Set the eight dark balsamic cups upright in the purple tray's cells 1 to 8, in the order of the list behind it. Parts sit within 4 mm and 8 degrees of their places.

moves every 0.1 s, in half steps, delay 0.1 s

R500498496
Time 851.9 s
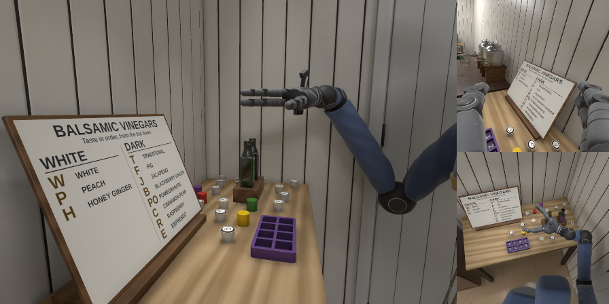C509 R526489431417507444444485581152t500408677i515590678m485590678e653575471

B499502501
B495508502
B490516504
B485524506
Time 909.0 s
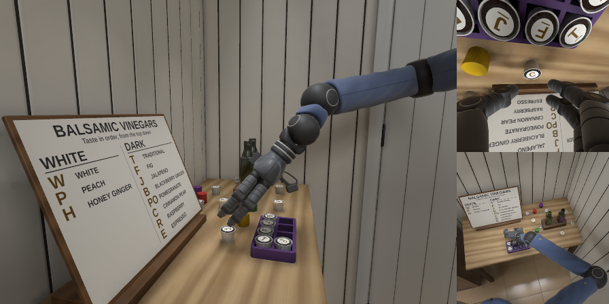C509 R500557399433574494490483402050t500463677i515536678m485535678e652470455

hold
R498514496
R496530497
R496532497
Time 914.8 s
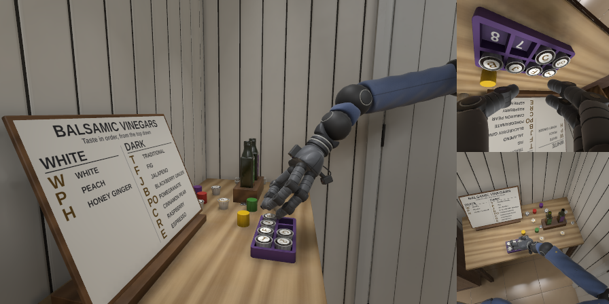C509 R524551400435570472518479404049t500463677i515535678m485535678e683469455

R422472562510472493500e411460507
R422472562511468492500e398460505
R424474561510468490500e389456501
R424474561510468490500e383454495
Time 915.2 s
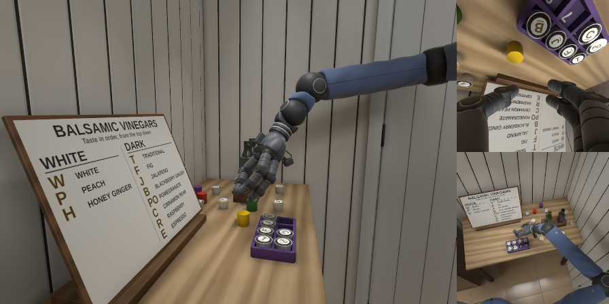C509 R507547415446576464538483409049t500463677i515535678m485535678e664461456

R422472562511468492500e377446487
R425480563513468491500e367444477
R429480570513468491500
R436492575511468492500
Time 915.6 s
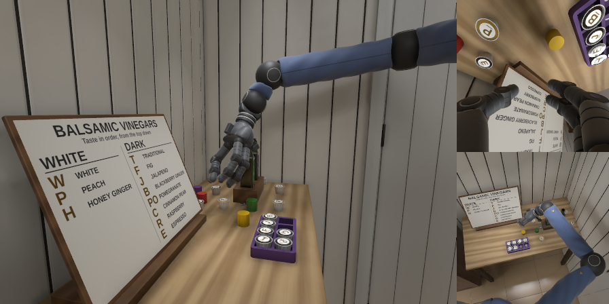C509 R491542429461582457558486420049t500463677i515535678m485535678e637449454

R450504584511472492500
R463514588510480493500
R479522591507490496500
R490532592
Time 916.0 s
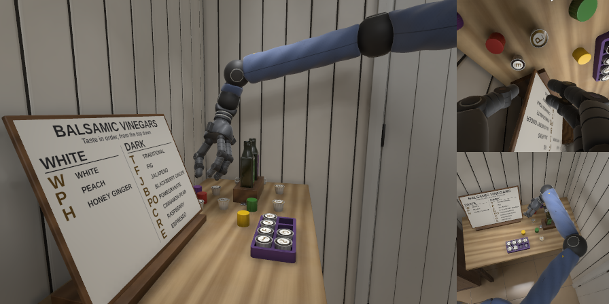C509 R481543448474586456572487432049t500463677i515535678m485535678e609441444

R497536595
R499538594
R505536593
R515534590
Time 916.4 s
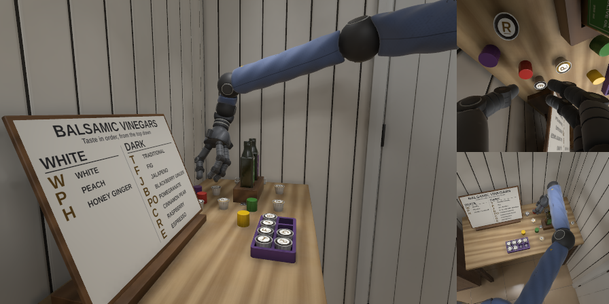C509 R481550469474586456572487432049t500463677i515535678m485535678e594446437

R526528581
R531522570
R531514549
R522508529
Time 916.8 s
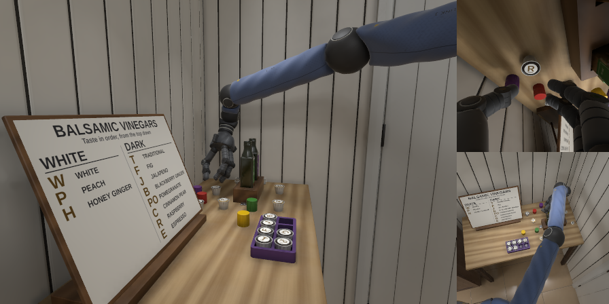C509 R485556487474586456572487432049t500463677i515535678m485535678e583455431

R514504513502500499500
hold
hold
hold
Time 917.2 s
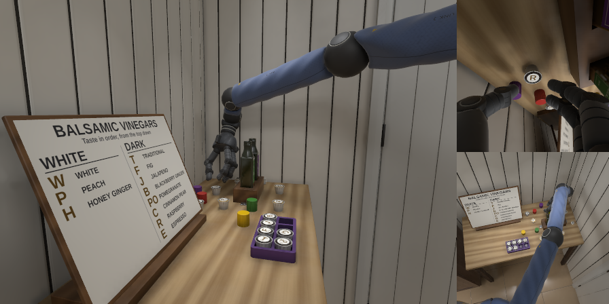C509 R487557490474586456572487432049t500463677i515535678m485535678e582457430

R503512494
R503526494
R501532493
R501524493
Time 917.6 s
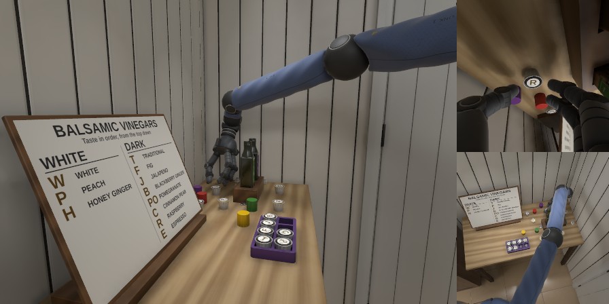C509 R488561490474586457572487432049t500463677i515535678m485535678e582460430

R502514492
hold
hold
R501498493t500505500i500496500m500496500
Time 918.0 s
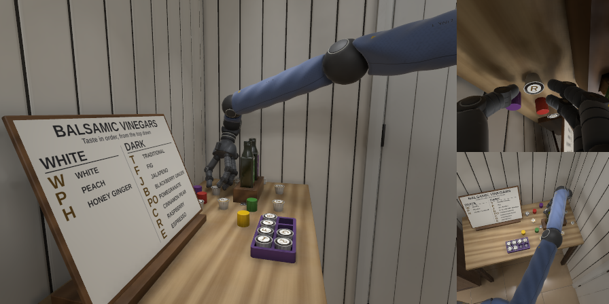C509 R487564489474586457572487432049t500463677i515535678m485535678e582462430

R500500491t500511500i500489500m500489500
R500500491t500503499i500498500m500498500
Rt500503500i500498500m500498500
Rt500501500i500499500m500499500
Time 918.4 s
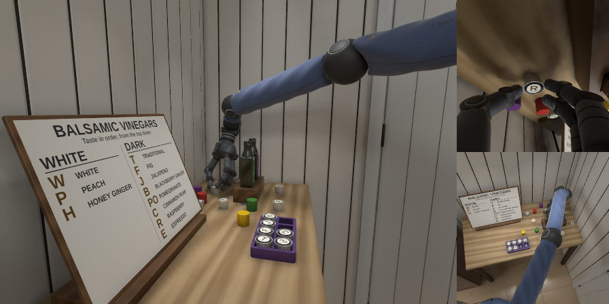C509 R487565489474586457572487432037t500470676i515530678m485529678e581462430

Rt500505499i500496499m500496499
Rt500503500i500497500m500497500
Rt500501500i500499500m500499500
Rt500503500i500498500m500498500
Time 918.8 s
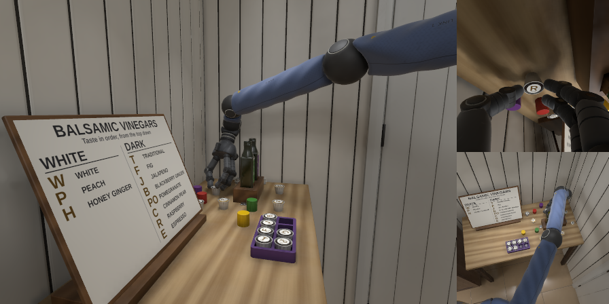C509 R487564489474586457572487432033t500472676i515528678m485527678e581462430

R503492496t500506498i500495499m500496499
R502472495t500507498i500494499m500495499
R503444494500502500500i500494498
R504414495500508500500t500506498i500492498m500497499
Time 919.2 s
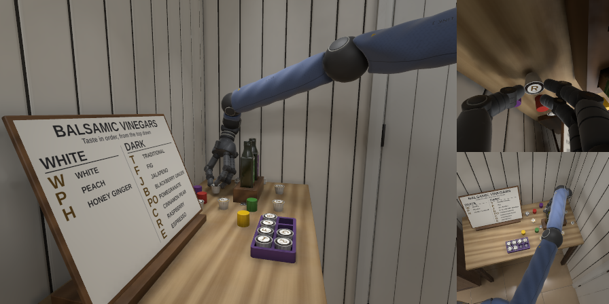C509 R487561489474586457572487432029t500475676i515528678m485524677e582461430

R504394495500512500500i500491498
R505388488498514501500m500498500
R506396474498514501500
R510414447497514499500m500499500
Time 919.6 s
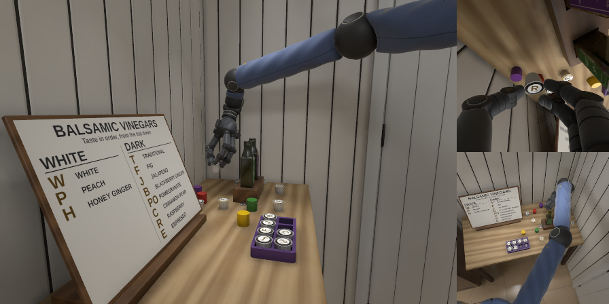C509 R487539488470586459566488426027t500475676i515528678m485521677e591444435

R512434421497512499500
R515462401497512499500
R515482389498512501500
R512496384496512502500
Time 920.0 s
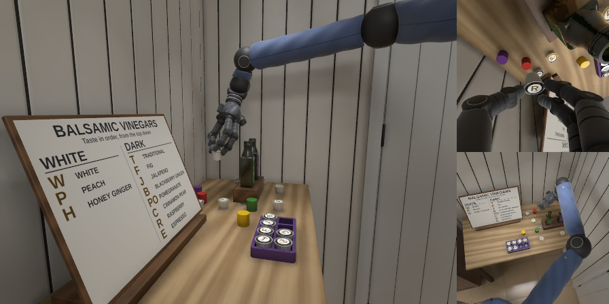C509 R489527470466586462558487419027t500475676i515528678m485521676e613434445

R512498384496512500500
R518500386496512500500
R527500390496512500500
R544500397496514500500
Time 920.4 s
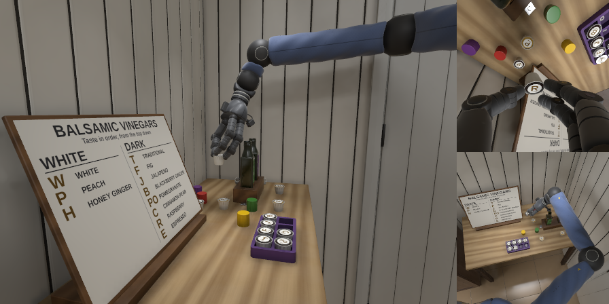C509 R493527447462585465550487414027t500475676i515528678m485521676e632439451

R557500403496514500500
R573502413496512500500e583522514
R582502421496512500500e591518512
R587502430496512500500e591518508
